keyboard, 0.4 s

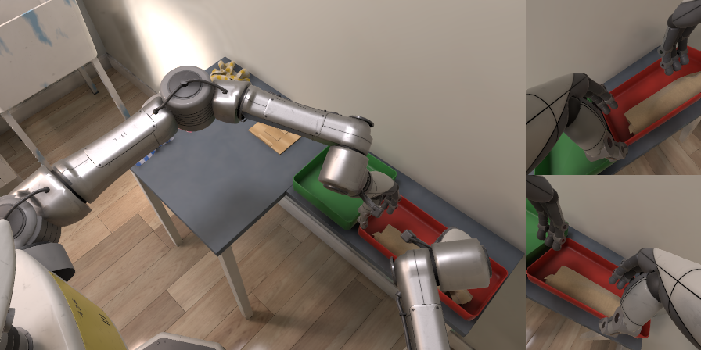R 299 840 335, -17 98 3, 71 10 70, 60, tips 12 13 134, 25 89 135, 6 89 135, -11 89 131. L 202 840 445, 2 98 -18, -78 -10 -61, 59, tips 13 -14 134, 25 -89 135, 7 -89 135, -11 -90 131. Base. Camera 968, -6 83 56, 100 7 0

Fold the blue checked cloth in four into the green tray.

B -9 46 1.2
